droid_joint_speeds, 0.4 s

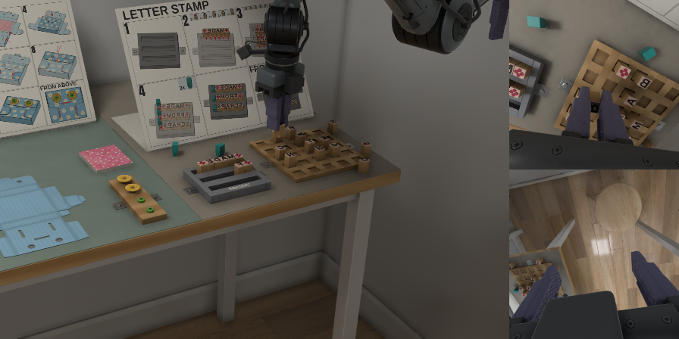R joints 44 -14 -15 63 1 -109 19, 617 -31 317, 0 0 -100, 0 -100 0, 94. L joints 44 56 -87 102 -57 -31 52, 329 295 77, 0 1 -100, 96 28 0, 15. Torso joints 773. Base. Camera -544 -1035 794, 47 75 -46, 86 -51 5

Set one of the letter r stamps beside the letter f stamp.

[0.00, 0.00, 0.00, 0.00, 0.00, 0.00, 0.00, 0.00, -0.44, 0.06, 0.04, 0.54, 0.08, -0.53, 2.16, 0.92, -0.002, 0.000, 0.000, 0.000]
